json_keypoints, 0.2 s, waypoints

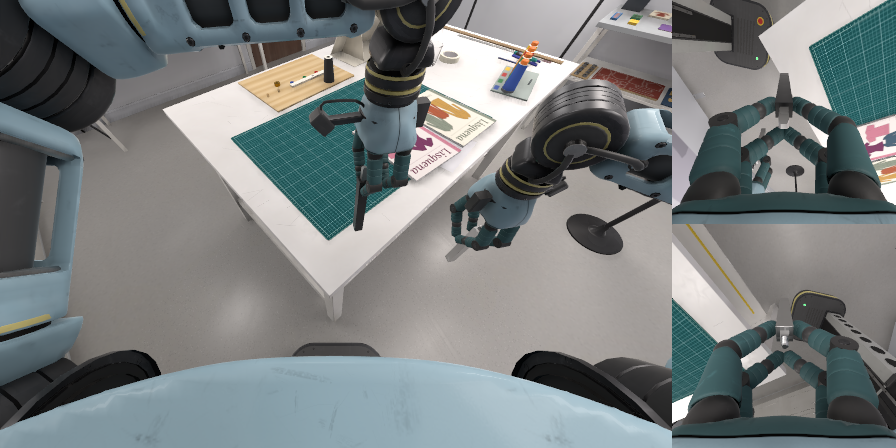R 331 -248 195, 0 1 -100, -98 -21 0, 11, tips 19 -13 131, 19 14 131, -19 6 128, -19 -6 128. L 371 -64 293, -2 -1 -100, 98 20 -3, 10, tips 19 13 131, 19 -13 130, -19 -6 128, -19 5 128. Base. Head 0 57. Camera 122 -4 557, 54 0 -84, 0 -100 0
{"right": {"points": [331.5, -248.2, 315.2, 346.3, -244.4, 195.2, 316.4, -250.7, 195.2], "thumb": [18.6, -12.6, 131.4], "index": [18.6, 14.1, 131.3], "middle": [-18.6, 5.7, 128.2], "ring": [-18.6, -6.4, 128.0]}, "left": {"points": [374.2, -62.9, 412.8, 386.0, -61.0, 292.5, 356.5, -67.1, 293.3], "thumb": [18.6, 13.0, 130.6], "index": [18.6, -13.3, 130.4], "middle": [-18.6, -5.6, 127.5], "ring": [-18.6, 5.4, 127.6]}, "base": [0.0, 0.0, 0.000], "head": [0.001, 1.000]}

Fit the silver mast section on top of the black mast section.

{"right": {"points": [332.2, -247.3, 315.4, 341.8, -244.7, 195.4, 322.2, -248.9, 195.4], "thumb": [18.6, -2.1, 127.4], "index": [18.6, -4.0, 123.2], "middle": [-18.6, -0.9, 125.1], "ring": [-18.6, -0.2, 124.9]}, "left": {"points": [375.0, -61.9, 412.8, 381.8, -61.1, 292.5, 362.2, -65.2, 293.1], "thumb": [18.6, -0.4, 124.8], "index": [18.6, 9.3, 118.7], "middle": [-18.6, 7.1, 120.8], "ring": [-18.6, -7.3, 121.1]}, "base": [-3.7, -26.2, 0.021]}
